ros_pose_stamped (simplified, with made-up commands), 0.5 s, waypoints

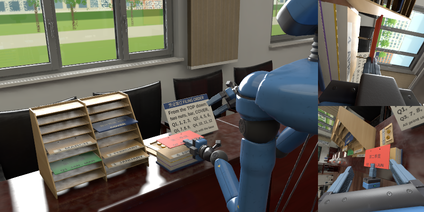R 589 -87 1031, 49 70 -51, 25 -68 -69, 94. L 604 70 886, 100 -1 0, 0 0 100, 2. Base. Camera -483 953 1509, 79 -53 -30, -57 -82 -3
right_pose: {position: {x: 0.5889, y: -0.0869, z: 1.0314}, orientation: {x: -0.870, y: -0.012, z: -0.287, w: 0.401}}
right_gripper: {position: 0.0940}
left_pose: {position: {x: 0.6041, y: 0.0703, z: 0.8861}, orientation: {x: 0.504, y: 0.495, z: 0.498, w: 0.503}}
left_gripper: {position: 0.0020}
base: {forward: 0.0000, left: 0.0000, turn_left: 0.000}

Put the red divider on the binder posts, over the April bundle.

right_pose: {position: {x: 0.5893, y: -0.0872, z: 1.0314}, orientation: {x: -0.870, y: -0.012, z: -0.287, w: 0.401}}
left_pose: {position: {x: 0.6051, y: 0.0719, z: 0.8607}, orientation: {x: 0.522, y: 0.517, z: 0.479, w: 0.481}}
left_gripper: {position: 0.0004}
base: {forward: 0.0000, left: -0.0001, turn_left: 0.000}
